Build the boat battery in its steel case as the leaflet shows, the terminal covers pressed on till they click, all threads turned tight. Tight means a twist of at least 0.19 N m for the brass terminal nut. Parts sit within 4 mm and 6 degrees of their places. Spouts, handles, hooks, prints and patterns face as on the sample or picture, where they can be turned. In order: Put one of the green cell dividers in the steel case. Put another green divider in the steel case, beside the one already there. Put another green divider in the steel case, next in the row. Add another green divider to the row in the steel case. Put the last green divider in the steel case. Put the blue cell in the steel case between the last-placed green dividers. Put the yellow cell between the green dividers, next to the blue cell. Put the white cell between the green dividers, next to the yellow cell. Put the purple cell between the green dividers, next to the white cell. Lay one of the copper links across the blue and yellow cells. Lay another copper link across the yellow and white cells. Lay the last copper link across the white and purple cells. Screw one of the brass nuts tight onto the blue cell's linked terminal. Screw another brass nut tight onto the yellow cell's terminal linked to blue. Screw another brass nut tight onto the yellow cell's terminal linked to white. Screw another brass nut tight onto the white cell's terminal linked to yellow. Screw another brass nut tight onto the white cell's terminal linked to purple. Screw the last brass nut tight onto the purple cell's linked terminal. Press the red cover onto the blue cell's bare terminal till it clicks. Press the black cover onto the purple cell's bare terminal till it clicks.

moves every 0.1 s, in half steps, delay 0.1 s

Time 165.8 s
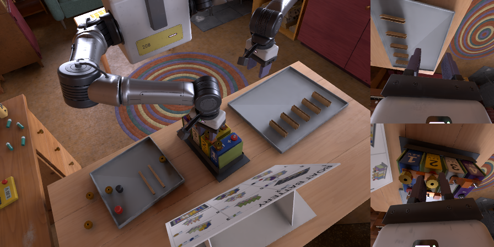C553 R499667363500600500408500538030e419608365 L546652418500600500443500583047e589604487

R500500500500388500500
R500498500500388500500
R500500500500386500500
R500500500500386500500e498510498
R500500500500390500500
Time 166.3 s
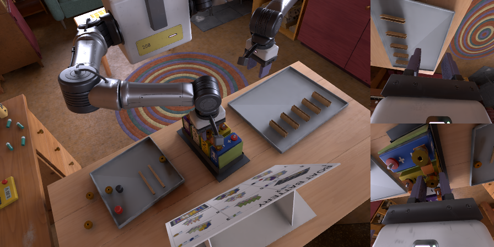C553 R499667363500600500415500448030e418611365 L546652418500600500443500582047e589604487

R500500500500404500500
R500502500500424500500
R500500500500458500500
R500500500500486500500
hold
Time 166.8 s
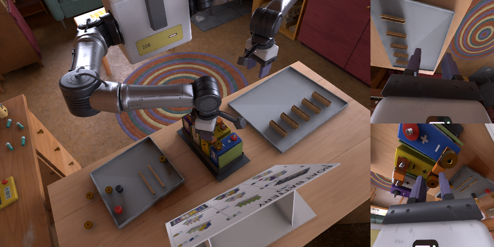C553 R499667363500600500474500403030e418613364 L546652418500600500443500583047e589604487

R500500500
R500500500500500500470
hold
hold
hold
hold
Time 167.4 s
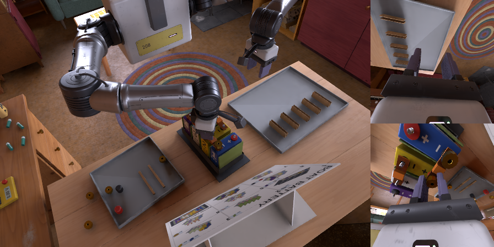C553 R499667363500600500475500403023e418613364 L546652418500600500443500583047e589604487

hold
R500500500500504500500
R500500500500530500500
R500500500500560500500e502488502
R500500500500586500500
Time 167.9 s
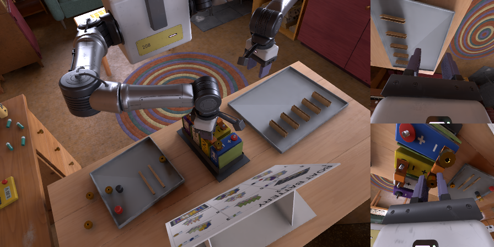C553 R499667363500600500461500408022e418613364 L546652418500600500443500583047e589604487

R500500500500602500500
R500500500500610500500
R500500500500612500500e506486503
R500500500500614500500
R500500500500614500500
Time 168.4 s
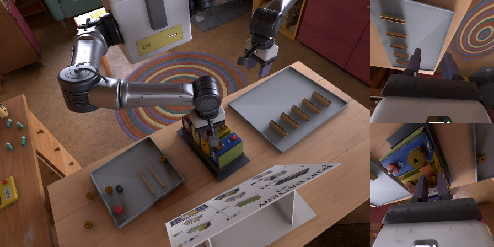C553 R499667363500600500402500480022e418610365 L546652418500600500443500583047e589604487

R500500500500614500500e503484505
R500500500502612500500
R500500500502612500500
R500500500500614500500e503482505
R500500500500614500500
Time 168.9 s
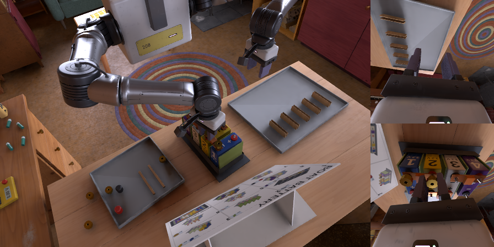C553 R499667363500600500433500575022e419606366 L546652418500600500443500583047e589604487

R500500500500612500500
R500500500500612500500e505480507
R500500500500614500500
R500500500500614500500
R500500500500614500500
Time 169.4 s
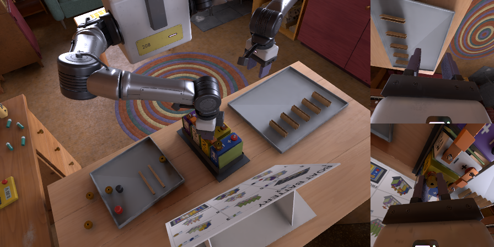C553 R499667363500600500532500595022e420601367 L546652418500600500443500583047e589604487

R500500500500612500500e507478509
R500500500500612500500
R500500500500614500500
R500500500500610500500e510472514
R500500500500596500500
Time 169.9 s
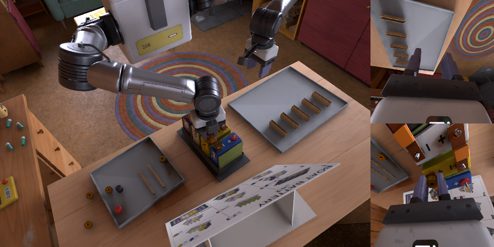C553 R499667363500600500598500521022e422595370 L546652418500600500443500583047e589604487

R500500500500576500500
R500500500500544500500
hold
hold
hold
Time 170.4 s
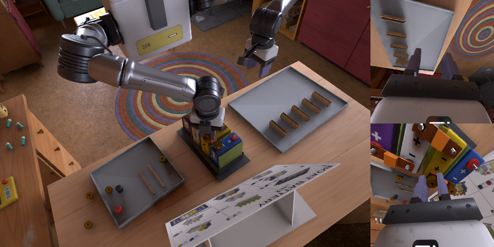C553 R499667363500600500597500475022e424591372 L546652418500600500443500583047e589604487

R500500500500500500510
R500500500500500500508
hold
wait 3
R500500500500484500500
R500500500500456500500
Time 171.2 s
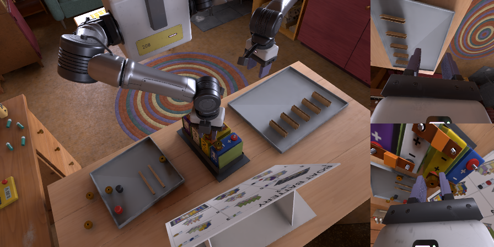C553 R499667363500600500597500475030e424591372 L546652418500600500443500583047e589604487

R500500502500426500500
R500500500500404500500
R500500500500392500500
R500500500500388500500e491520491
R500500500500388500500
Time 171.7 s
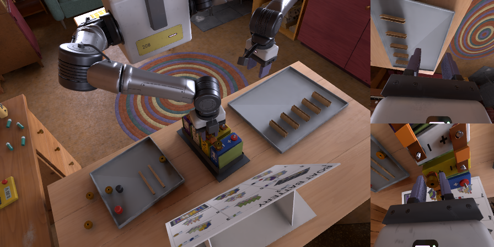C553 R499667363500600500585500552030e421597369 L546652418500600500443500583047e589604487

R500500500500386500500
R500500500500386500500
R500500500500388500500e497518493
R500500500500388500500
R500500500500388500500
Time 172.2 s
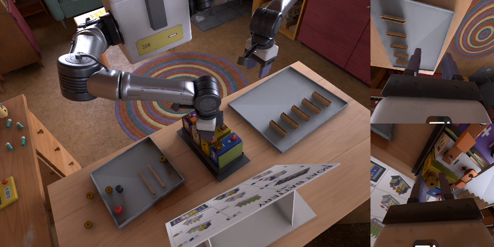C553 R499667363500600500508500600030e420602367 L546652418500600500443500583047e589604487

R500500500500386500500
R500500500500386500500e501514496
R500500498500388500500
R500500500500388500500
R500500500500388500500
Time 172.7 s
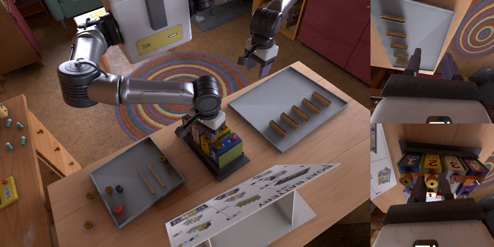C553 R499667363500600500418500557030e419606366 L546652418500600500443500583047e589604487

R500500500500386500500e498510498
R500500500500386500500
R500500500500386500500
R500502500500388500500
R500500500500388500500e500510498
